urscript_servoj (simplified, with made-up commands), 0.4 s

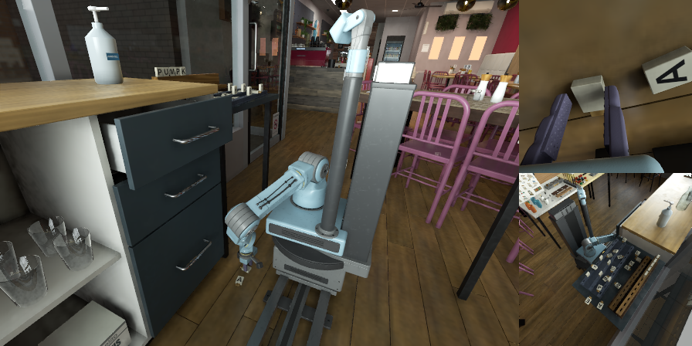R joints -71 98 -28 117 -28 -52 127, 292 177 29, -1 0 -100, 10 99 0, 37. Torso joints 54. Base. Camera -127 988 982, 37 -83 -42, -91 -42 3
servoj([-1.2334, 1.7172, -0.4859, 2.0448, -0.4877, -0.9050, 2.2125])
rq_move(125)
set_torso([0.054])
set_base([0.000, 0.000, 0.0000])

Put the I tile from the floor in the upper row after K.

servoj([-1.2284, 1.7384, -0.4772, 2.0169, -0.4822, -0.8941, 2.2062])
set_base([0.000, 0.000, -0.0001])
